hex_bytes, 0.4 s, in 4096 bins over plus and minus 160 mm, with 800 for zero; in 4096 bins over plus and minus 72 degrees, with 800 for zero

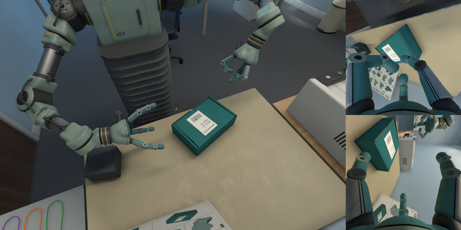R -104 522 325, 93 21 30, 32 -85 -42, 142, tips 0 -82 147, 71 41 146, -71 41 146. L 211 520 549, -43 86 -26, 71 50 50, 9, tips 0 0 147, 16 -9 108, -17 -9 109. Base. Camera 704, -6 81 58, 100 7 0

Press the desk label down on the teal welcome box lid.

7FF80080180080080000080080080080080080080080080083783C7D37FE7D67BFEE4800800800800800800800800800800800800
